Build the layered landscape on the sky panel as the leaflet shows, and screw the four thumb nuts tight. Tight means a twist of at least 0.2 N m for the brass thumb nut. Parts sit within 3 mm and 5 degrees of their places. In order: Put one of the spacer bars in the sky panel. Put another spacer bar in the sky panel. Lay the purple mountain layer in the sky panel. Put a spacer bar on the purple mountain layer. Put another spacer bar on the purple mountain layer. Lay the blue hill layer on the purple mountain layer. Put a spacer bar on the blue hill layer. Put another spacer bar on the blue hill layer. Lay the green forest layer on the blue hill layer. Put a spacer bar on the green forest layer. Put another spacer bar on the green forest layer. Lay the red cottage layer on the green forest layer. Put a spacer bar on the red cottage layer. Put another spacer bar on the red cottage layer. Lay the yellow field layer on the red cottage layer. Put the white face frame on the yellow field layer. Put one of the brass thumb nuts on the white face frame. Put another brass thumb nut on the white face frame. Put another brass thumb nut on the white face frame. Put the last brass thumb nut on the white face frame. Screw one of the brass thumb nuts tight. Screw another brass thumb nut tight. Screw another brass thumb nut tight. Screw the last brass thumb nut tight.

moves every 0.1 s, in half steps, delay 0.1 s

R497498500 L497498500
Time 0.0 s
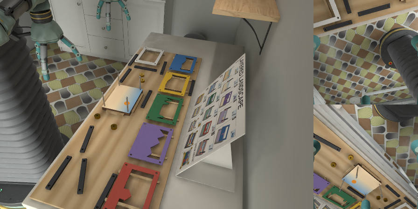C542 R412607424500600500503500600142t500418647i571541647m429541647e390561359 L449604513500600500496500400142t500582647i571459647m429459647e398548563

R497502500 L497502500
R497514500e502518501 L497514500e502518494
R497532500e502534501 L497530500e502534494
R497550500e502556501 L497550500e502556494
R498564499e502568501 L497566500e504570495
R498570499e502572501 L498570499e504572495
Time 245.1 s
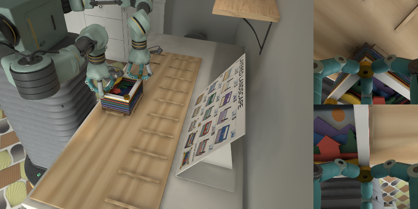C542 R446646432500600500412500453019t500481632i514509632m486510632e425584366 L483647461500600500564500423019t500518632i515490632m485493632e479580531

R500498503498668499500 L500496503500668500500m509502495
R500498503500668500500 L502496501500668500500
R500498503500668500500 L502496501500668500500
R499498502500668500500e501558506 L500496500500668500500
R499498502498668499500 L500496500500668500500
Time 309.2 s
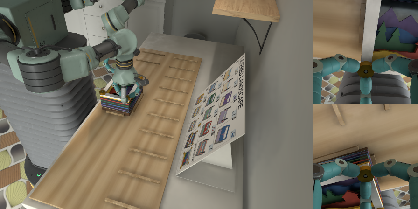C542 R472646425500600500410500456019t500482632i515508632m485509632e428579370 L458647469500600500531500405021t500519632i516491633m485491633e478573535

R499498502500526500500t500509494i486493490 L497498500500528500500t500490493i486508489m514508489
R499498502500538500500m514492490 L497498500500538500500t500491495m513507491
R500498500501544498500t500510493i484492488m516490488 L497498500501544498500t500490494i486508490m514507490
R500498500501546498500t500511493i482492487m517489487 L497498500501546498500t500489493i485510488m516508488
R500498500500546500500t500512492i480493485m518487485 L497498500501546498500t500487492i484512486m518508486
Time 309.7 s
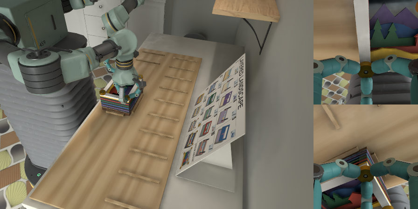C542 R472646425500600500403500477019t500483631i517506632m486511632e428581370 L458647469500600500510500400019t500518631i514490632m484493632e478572534

R500498500498548499500m517486485 L497498500500546500500t500487491i483513485m520508485
R500498500498546499500i479495485m516485485 L497498500500546500500i484514485
R500498500498540499500 L497498500500538500500m521506485
R500498497500532500500t500511492i478496485m514484486 L497498500500530500500
R497498500500494500500 L497498500500494500500i485517485m522504485
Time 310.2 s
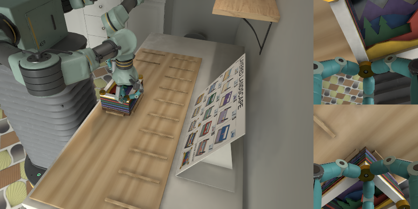C542 R472646425500600500400500502019t500483631i518505632m488512632e428582370 L458647469500600500483500401019t500518631i513488631m483496632e478570534

Ri477497485m512483486
hold
Li485518485m522503485
R499498502i478497486m514483486 L500498500
L500498500500504500500
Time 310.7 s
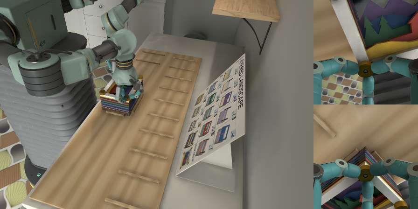C542 R471646425500600500400500496019t500483632i517506632m487511632e428582370 L458647469500600500489500401019t500518631i514488632m484495632e478570534

L500498500500514500500t500487492i486519485m521502486
Rt500511493i479498486m513482486 L500498500500526500500
L500498500500536500500
L500498500500540500500t500488492i487520485m522501486
L500498500500536500500
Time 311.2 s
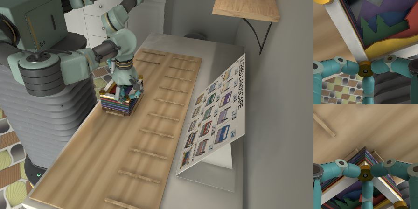C542 R471646425500600500400500495019t500482632i515508632m487511632e428582370 L458647469500600500475500403019t500518631i514488632m484495632e478570534

L500498500500528500500i488520485m522500486
Ri480497487m512482486 L498498499498522499500
R499498502500500500500 L499498502500498500500i488521485m522499486
L499498502500492500500
hold
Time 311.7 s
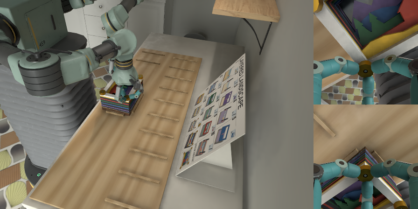C542 R471646425500600500400500495019t500482632i515508632m486511633e428582370 L458647469500600500467500406019t500518631i514489632m484495632e478569534

Ri480497487m512481486 Li488521485m522498486
hold
Rt500508494i486495491m511487489 Lt500491494i488515488m516501489
Rt500503498i495499497m504495497 Lt500497498i496506497m506500497
R499500502t500499500i501500500m500501500 L499500502t500501500i500499500m499500500
Rt500498500i502501500m498502500 Lt500502500i502499500m498499500
Rt500496500i503502500m497502500 Lt500504500i503498500m497498500
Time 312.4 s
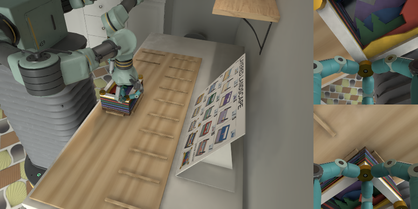C542 R471646425500600500400500495021t500481632i516509632m486511633e428582370 L458647469500600500469500405021t500519631i515488632m483495632e478569534

Rt500496500i504502500m496502500 Lt500504500i504498500m496497500
R497496500t500490501i510506500m490504500 L499496502t500510501i509496500m491492500
R497484500i508505501 L497484500t500508501i508497500
R496464499m493502500 L497466503m495494501
R492432491 L497432513i503500500
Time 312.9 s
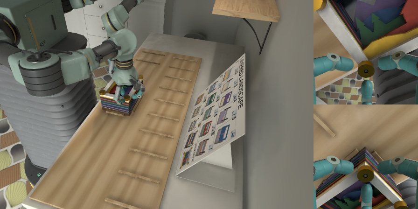C542 R472645425500600500400500495042t500470633i525514632m476515633e428581370 L458645469500600500468500405042t500529632i524484632m475487632e478568534

R485404480 L497404526
R475388464 L498386544
R467386452 L496386559
R463400450 L497400564
R467418452 L498418560500500500500
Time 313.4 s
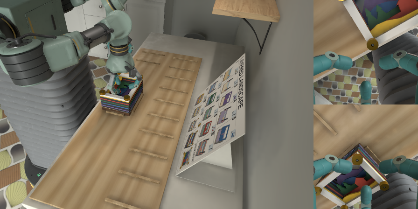C542 R467626418501600500400501495044t500470633i526515633m474516633e421569365 L458627477500600500468500405044t500530632i526485632m474485633e473556545

R474440466 L499440546
R483458476 L500458528
L499474514
R497486495 L499486507
hold
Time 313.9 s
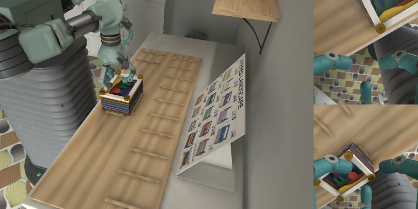C542 R464619413500600500400500495044t500470633i526515633m474516633e416564362 L458618483500600500468500405044t500530632i526485632m474485633e470552552

hold
hold
hold
hold
hold
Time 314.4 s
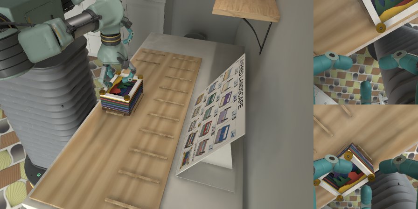C542 R464618413500600500400500495044t500470633i526515633m474516633e416564362 L458618483500600500468500405044t500530632i526485632m474485633e470552552

hold
hold
hold
hold
hold
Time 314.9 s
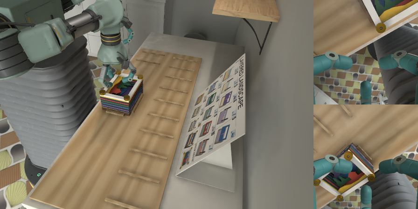C542 R464618413500600500400500495044t500470633i526515633m474516633e416564362 L458618483500600500468500405044t500530632i526485632m474485633e469552552

done
